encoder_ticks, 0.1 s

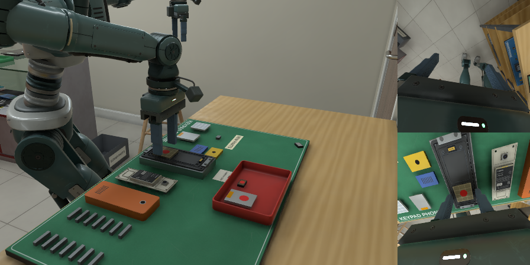R joints 78 113 -95 135 -98 76 -113, 222 -430 58, -1 0 -100, -70 -71 0, 52. L joints 93 52 -79 103 -85 102 -128, 453 242 196, 0 0 -100, 0 -100 0, 110. Torso joints 401. Base. Camera 65 -1098 383, 31 86 -40, 94 -33 1
2939,3335,962,3581,930,2908,763,52,3104,2638,1144,3221,1078,3209,592,110,401,0,0,2048

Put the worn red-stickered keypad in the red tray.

2938,3333,959,3577,930,2904,762,52,3104,2638,1144,3221,1078,3209,592,110,401,0,0,2048
